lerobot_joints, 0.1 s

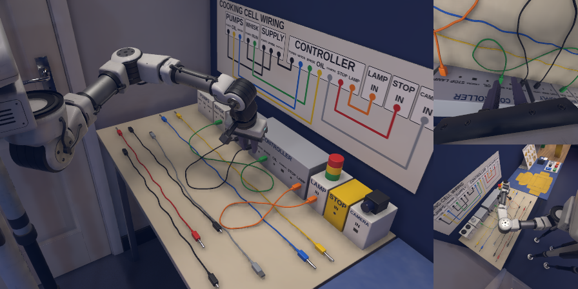R joints -43 99 89 109 -78 -90 -96, 773 -55 120, 31 18 -93, -50 87 0, 24. Torso joints 580. Base. Camera 237 -749 715, 43 71 -56, 86 -52 0
{"j1.pos": -43.4, "j2.pos": 99.0, "j3.pos": 89.2, "j4.pos": 108.9, "j5.pos": -77.9, "j6.pos": -89.8, "j7.pos": -95.8, "grip.pos": 22, "t1.pos": 580.0, "forward.pos": 0.0, "left.pos": 0.0, "turn_left.pos": 0.0}

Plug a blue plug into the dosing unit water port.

{"j1.pos": -50.0, "j2.pos": 99.3, "j3.pos": 89.1, "j4.pos": 110.9, "j5.pos": -78.6, "j6.pos": -91.0, "j7.pos": -98.4, "grip.pos": 22, "t1.pos": 579.6, "forward.pos": 0.1, "left.pos": 0.0, "turn_left.pos": 0.0}
